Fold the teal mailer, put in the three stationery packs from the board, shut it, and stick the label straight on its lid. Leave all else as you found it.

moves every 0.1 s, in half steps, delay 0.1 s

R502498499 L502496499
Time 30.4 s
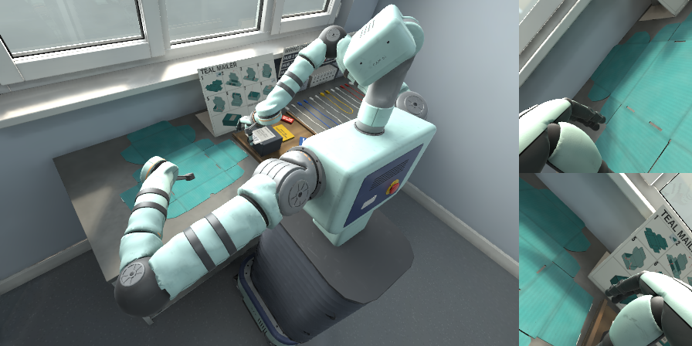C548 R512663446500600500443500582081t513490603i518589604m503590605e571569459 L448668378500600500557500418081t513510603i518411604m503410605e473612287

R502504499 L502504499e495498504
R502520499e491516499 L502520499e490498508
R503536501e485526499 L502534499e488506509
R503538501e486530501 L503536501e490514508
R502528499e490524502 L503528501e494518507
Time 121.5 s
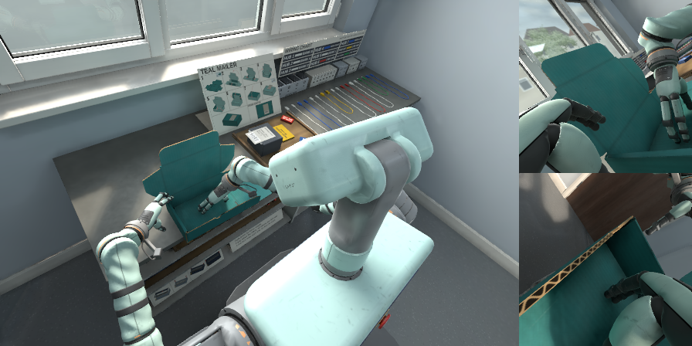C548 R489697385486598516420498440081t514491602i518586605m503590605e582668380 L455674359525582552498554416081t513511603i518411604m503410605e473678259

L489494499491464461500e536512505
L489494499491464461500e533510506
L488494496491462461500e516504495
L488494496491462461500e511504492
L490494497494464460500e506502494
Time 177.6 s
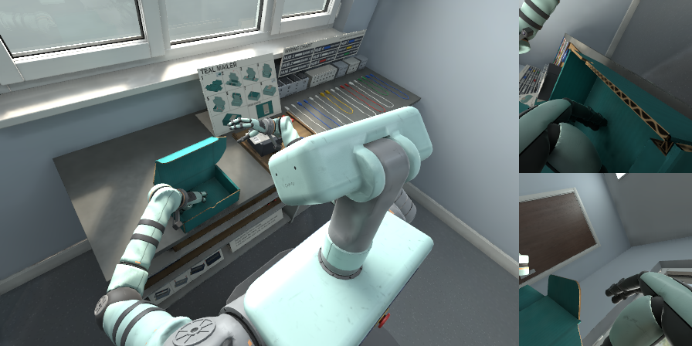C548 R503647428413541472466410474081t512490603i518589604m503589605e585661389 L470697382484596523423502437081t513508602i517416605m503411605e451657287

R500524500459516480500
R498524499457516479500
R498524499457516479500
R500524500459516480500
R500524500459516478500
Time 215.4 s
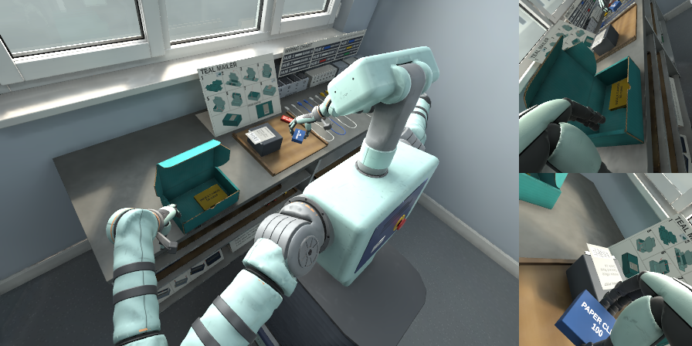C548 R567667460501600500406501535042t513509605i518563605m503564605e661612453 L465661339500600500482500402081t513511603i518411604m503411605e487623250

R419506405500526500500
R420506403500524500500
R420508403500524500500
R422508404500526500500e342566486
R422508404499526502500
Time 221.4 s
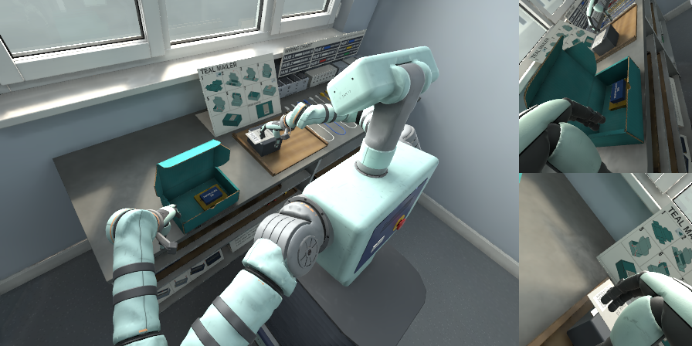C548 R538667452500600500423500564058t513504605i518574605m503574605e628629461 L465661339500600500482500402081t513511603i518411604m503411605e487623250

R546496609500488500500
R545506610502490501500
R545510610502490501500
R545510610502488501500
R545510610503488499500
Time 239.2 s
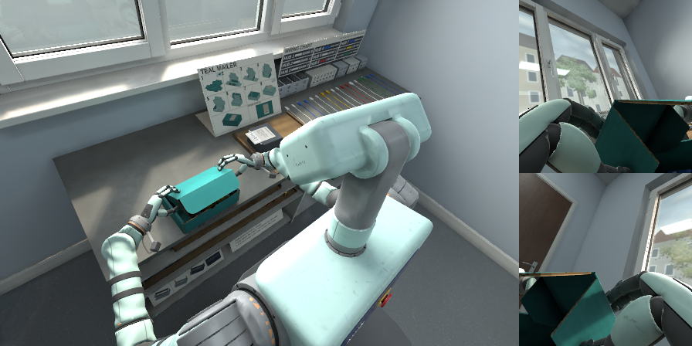C548 R497671403430549448436424515041t513512605i518566605m503565605e601673383 L461671370560549564507576435040t513487605i518434605m504434605e467673264

Rt499501499i500498500 Li499503500
R500498500 L497498496t499503499i499500500m500497500
R503500506500498500500t500502499 L480492482t499505499i499497500m500495500
R506502510i500498500 L466484466498498499500t499506499i500497500
R505500507t500502500i500497500 L482476465487486491500t500505500i500496500
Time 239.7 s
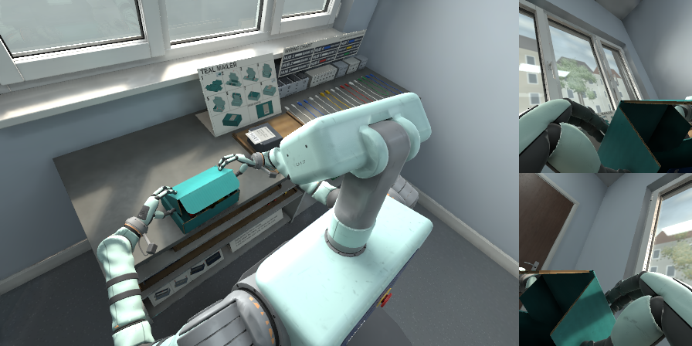C548 R497672404430549448436424514041t512513604i518567606m503565605e601672383 L459671369560549564507576435044t512489604i517433605m504432605e466673263

L505470473474474481500t500501501
L519466478469468477500
Ri500496499 L520466479469468477500
R501498498 L520466479471470478500e438426446
L522466480473472479500e473462470
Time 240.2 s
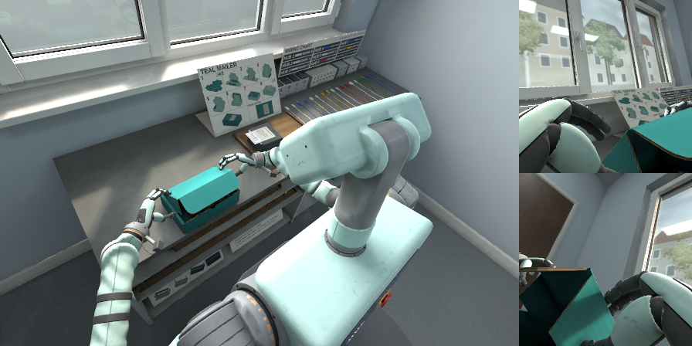C548 R498672405430549447436424514040t512513604i518567605m503565605e601672384 L459663361552556564537553424050t512492605i517429605m504430605e458663245

Ri500496499 L523464483473472479500
Rt500500501 L519464485471470478500
Ri500495500 L529476502477474483500
L547488527485482490500
Rt501500500 L564496550
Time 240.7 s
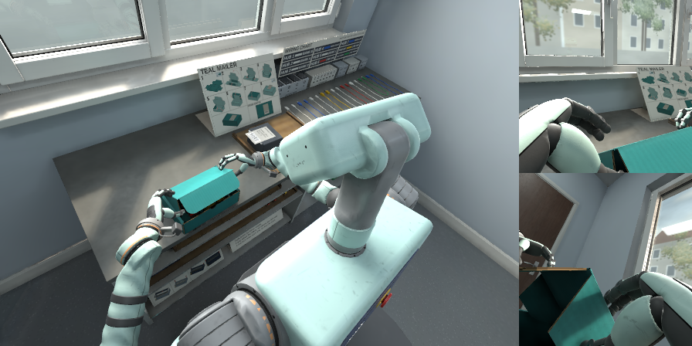C548 R498672405430549447436424514040t512513605i518566605m503565605e601672384 L465656358547562563561528426050t512492605i517429605m504430605e460664245

L571500563
L551510545
L518520517504500502500
L502524501
L499524497503500504500
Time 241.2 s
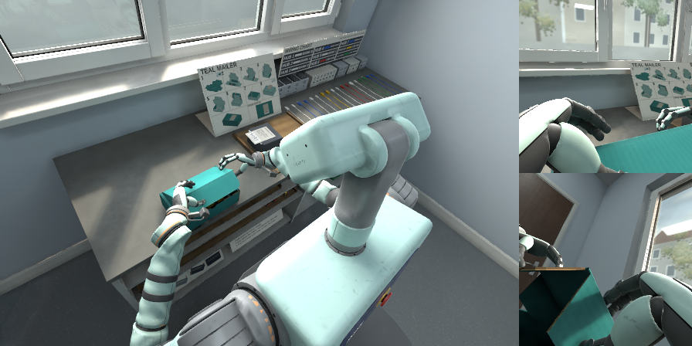C548 R498672405430549447436424514040t513513605i518566605m503565605e601672384 L478660370546562564565526428050t512492605i517429605m504430605e468674260

Ri499496499 L499516497503500504500
hold
Ri499498500
Rt501502499
Ri500499500 Lm499500500
Ri500499500 Lt499500499
Ri500501500
R499496497
hold
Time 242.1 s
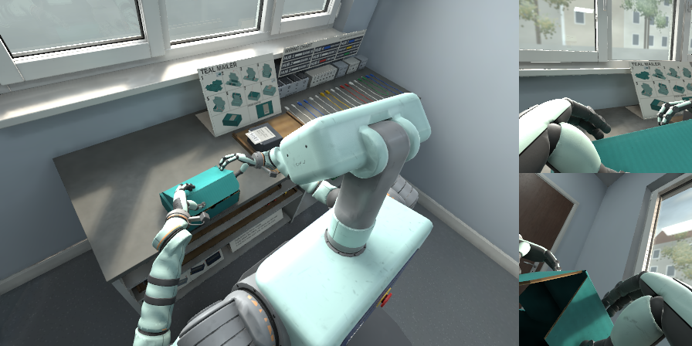C548 R498672405430549447436424514039t513513604i517564605m503565605e601672384 L478663370545562564564528429051t513492604i517429605m503429605e470674258

Ri500501500 Lt499499500
R499498497
Rt500502501i500501500 Lm500501500
R506494506t500497501i500505500m500505500e503492511
R519486528498500499500t500489501i500511500m500510500
R520480543504496497500t500483500i500515500m500515500
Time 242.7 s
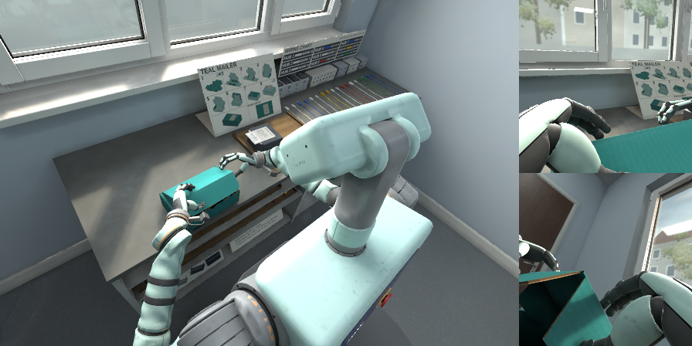C548 R499672406431549447436425514043t513512605i517567605m503568605e601672385 L478663370545562564564528429051t513492604i517429605m503429605e470674258

R502478535522488493500t500482499i500517499m500517500
R482476525537480490500t500485498i500512500m500515500 Lt499499501
R476474519543478491500
R476474519543478491500i500505499 Lm500502501
R475474516544476490500
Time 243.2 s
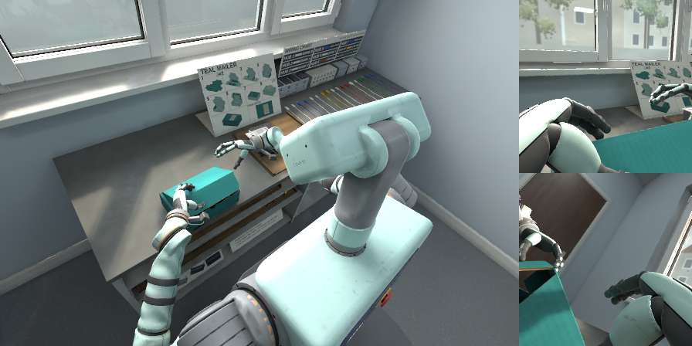C548 R497667415442567454431429484081t513491603i517587605m503589605e596662397 L477663370545562564564528428050t513492605i517429605m503429605e470674258

R477474517544476490500
R477476517543478491500
R474478515541478490500
R469482511541480488500 Lm500501499
R456492497537486481500
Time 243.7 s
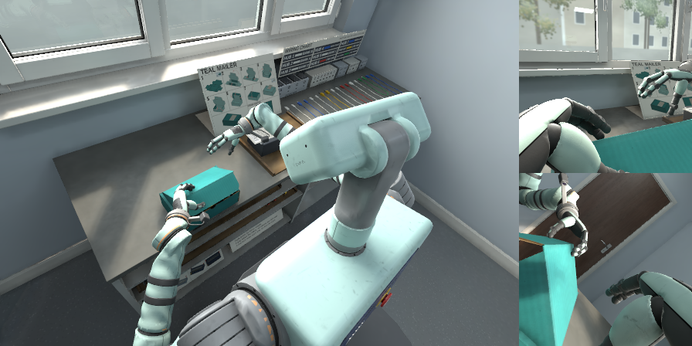C548 R490662421457587474434450444081t513490603i517590604m503589605e584647408 L477663370545562564564528429050t512492605i517429605m504429606e470674258

R428512473531494471500
R406528456528502465500 Lt499500499
R398532450525506461500
R408532451523506465500 Lt500500499
R438532464517504477500 Lm499502500
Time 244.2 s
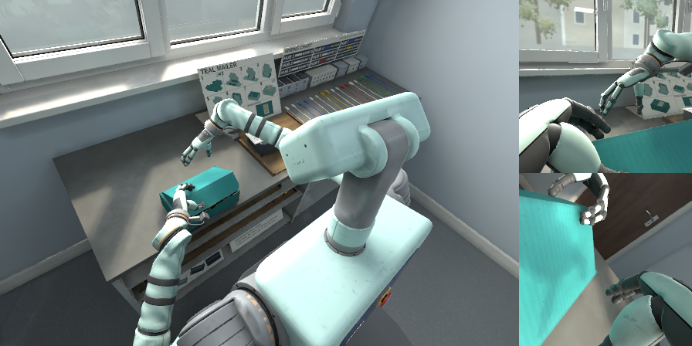C548 R468669413487599498427489433081t513490603i517590604m503589605e560635406 L477663370545562564564528429050t512492604i517429605m504429605e470674258

R468544478508502489500
R491576486505502496500
R503584490
R505548496
R504510497 Lt500500501m500502500
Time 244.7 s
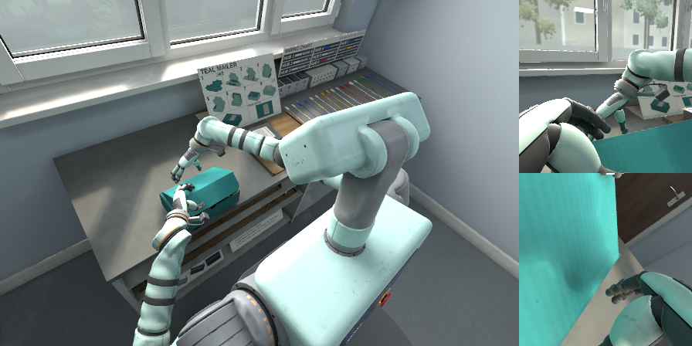C548 R463686409496600505426500433081t513490603i517590604m503589605e547634396 L477663370545562564564528428050t513492604i517429605m503429605e470674258

hold
L503498499
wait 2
R505496498
hold
Lt499499500
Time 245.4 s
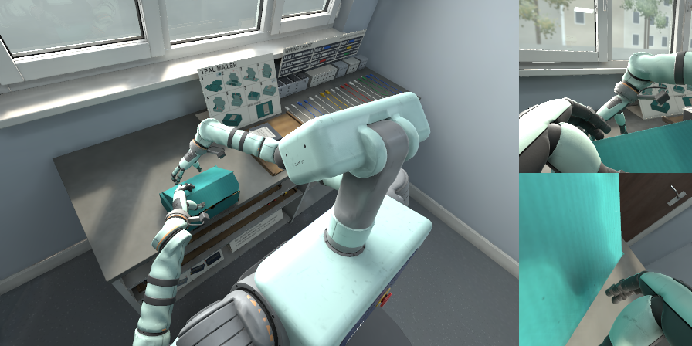C548 R463686409495600505425500433081t513490603i517590604m503589605e547635396 L477663370545562564564528428050t513492605i517429605m503429605e470674258

hold
hold
Lt499499499
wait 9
Lt499500501
hold
Lm500501500
hold
Lt500499500
R506500497
R508504493
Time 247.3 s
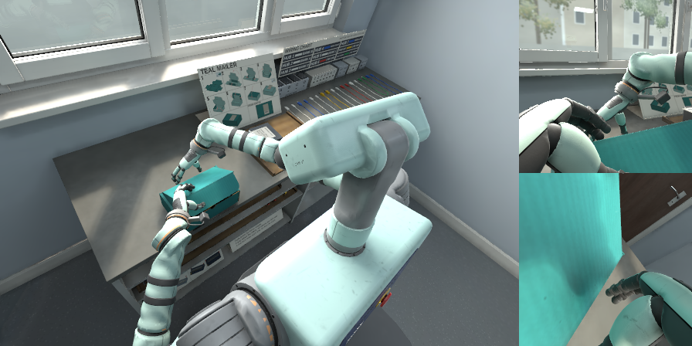C548 R463686409495600505425500433081t513490603i517590604m503589605e547635396 L477663370545562564564528428050t513492605i517429605m503429605e470674258

R509508491
R509506491
R507504495 L503500499508500506500
R506500497 L503504499518500517500t500500499
R505496498500502500500 L500508500524502519500
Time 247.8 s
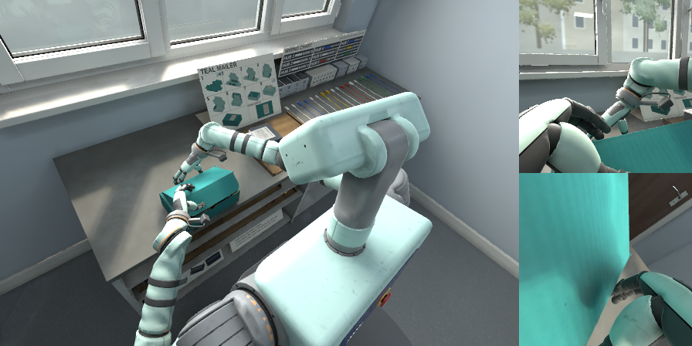C548 R464689407495600505425500433081t513490603i517590604m503589605e549638396 L477663370543561567563533430050t513492605i517429605m503430605e471675257

L497512505524502519500t499500499
L492516511516500513500m500499500
L487516516t498500500
L485516519496500498500t497500500
L486514517490500493500
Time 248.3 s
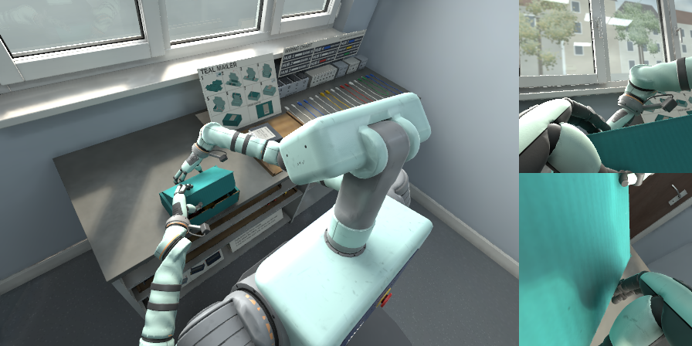C548 R464689407495600505425500434081t513490603i517590604m503589605e550638397 L475666372537556575558549435050t514492604i517429605m503430605e473675254

L492508511492500494500
Ri501499500 L497502505t496500500
hold
Ri501500500 Lt496499501
Lt496498501
hold
Lt496497500
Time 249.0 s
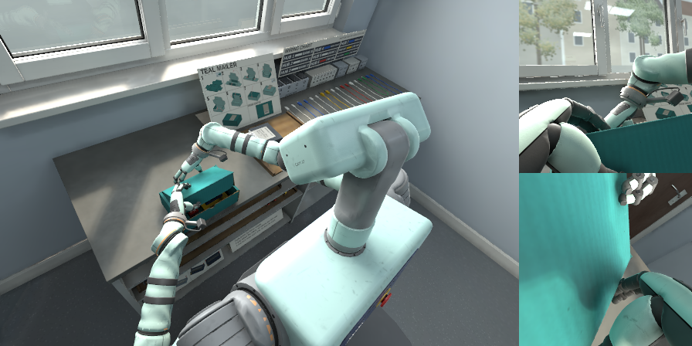C548 R464689407495600505425500434081t513490603i517589604m503589605e550638397 L473669375539558572560543432052t513494605i517429605m503429605e471675257

Lt496497500
Lt496496499
hold
Ri501501499
Lt499497500i500503500m500501500
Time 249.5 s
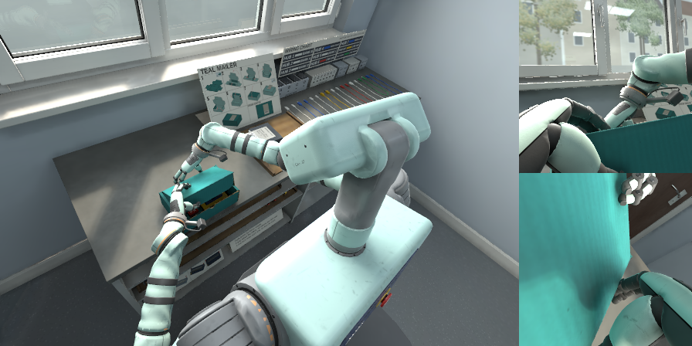C548 R464689407495600505425500434081t513490603i517589604m503589605e550638397 L473669375539558572560543432051t512493604i517429605m503429605e471675257

Ri501500499 Lt500494500i500505500m500503500
Ri501499500 Lt500496500i500504500m500502500
R502496496i501496502 Lt500497500i500501500
Ri501495502 Lt500499500
Ri501494502 Lt499500500i500498500
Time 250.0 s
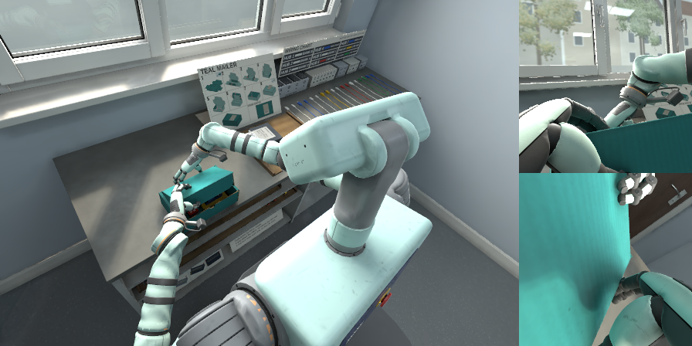C548 R464689407495600505425500434081t513490603i517586605m503589605e550638397 L473669375539558572560543432048t513492604i517433605m503430605e471675257

Ri501496501 Lm500500499
Ri501497501
Ri501497501 L503504499504500505500t498500500
L504512497512500511500t499500500i500499500
Ri501498500 L507518495517500514500m500500501
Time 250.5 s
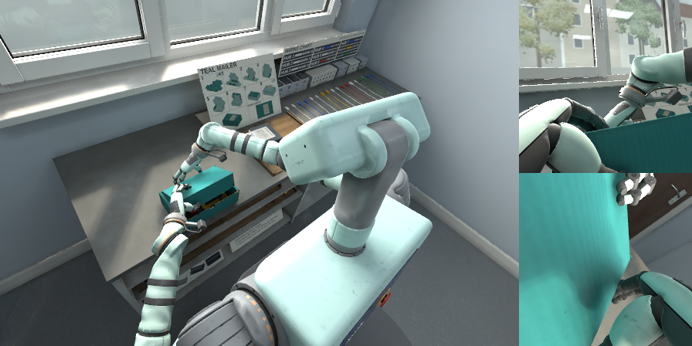C548 R464689407495600505425500434081t513490603i518582606m503589605e550638397 L473670375538557573558547433051t514494604i517431605m503429605e471675256

L509520491516500513500t498498500
L510520490509500509500t498496500i500501500m500501500
Ri501498501 L512520491498500499500t498495500i500502500m500503500
Ri501497501 L508514493494500494500t498494500i500503500
L505506496t499494500m500506500
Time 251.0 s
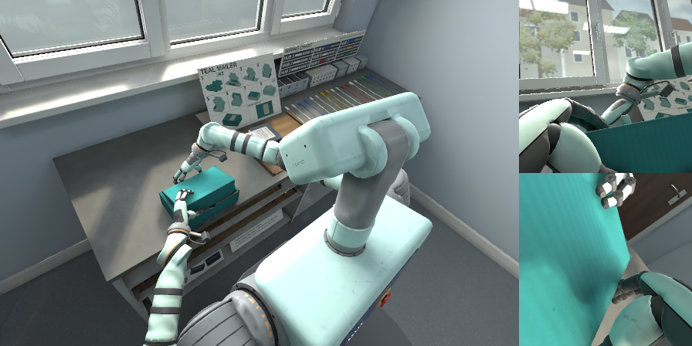C548 R464689407495600505425500434081t513490603i518581606m503589605e550638397 L475675372535554577555554437053t514494604i517432605m504426605e476676252

Ri501499500 Lt500493500i500503500
hold
hold
Ri500501500 Lt501494500
Lt501495500i500501500m499506499
hold
Ri500498500
Ri500498500
hold
Ri501500500 Lt501496500
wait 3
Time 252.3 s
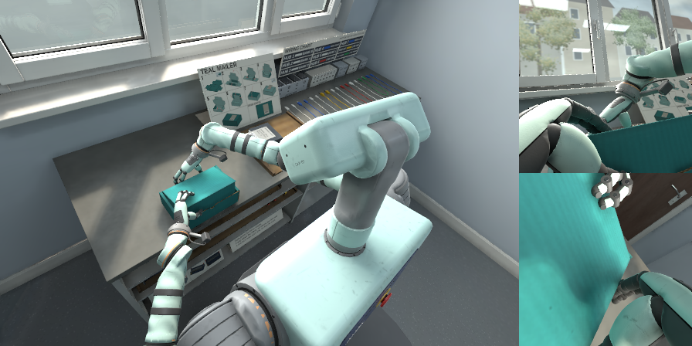C548 R464689407495600505425500434081t513490603i518580606m503589605e550638397 L475675372535554576555554436052t514494605i517433605m504426605e476676251

hold
Ri500499500
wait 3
Ri500499500 L508498493494500494500
Ri500499501 L514498487490502490500
Ri500501500 L514504487
Ri500508499 L513514489500500500500t500498500i500499500m499505500
Ri500510498 L510520490503500504500t498499500m500505500
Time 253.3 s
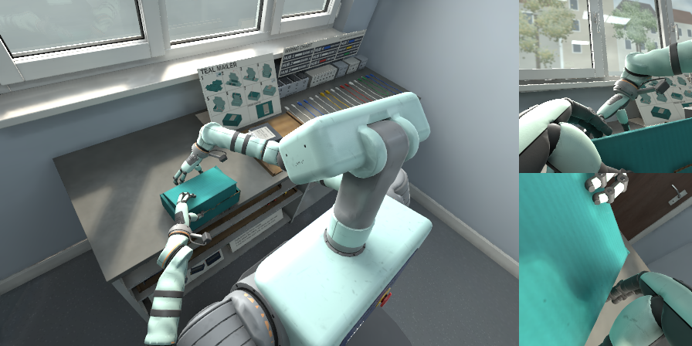C548 R464689407495600505425500434081t513490603i517579606m503589605e550638397 L477676370538556574557549434049t515491605i517434605m504426605e476676250

L508522493503500504500t497502500i500498500m500505500
L507526495503500504500
L506530497503500504500t494508501i500498500
L504524500t492512501
R501494503 Lm500505500
